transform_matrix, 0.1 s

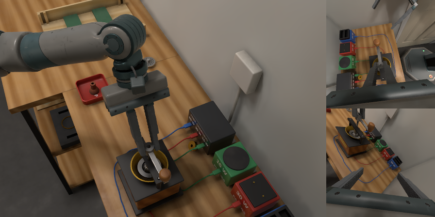R 579 -232 164, 71 31 -63, 65 -64 42, 128. L 614 25 203, 3 -43 -90, -100 -7 0, 23. Camera 503 -313 831, 23 55 -80, 93 -36 2
right matrix: 0.273 0.650 0.709 0.579 0.707 -0.636 0.311 -0.232 0.653 0.416 -0.633 0.164; gripper: 0.128
left matrix: 0.059 -0.998 0.030 0.614 -0.902 -0.066 -0.428 0.025 0.429 -0.002 -0.903 0.203; gripper: 0.023

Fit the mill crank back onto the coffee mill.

right matrix: 0.272 0.650 0.710 0.579 0.707 -0.636 0.310 -0.232 0.653 0.417 -0.632 0.164
left matrix: 0.058 -0.998 0.030 0.613 -0.901 -0.066 -0.429 0.025 0.430 -0.002 -0.903 0.199; gripper: 0.000
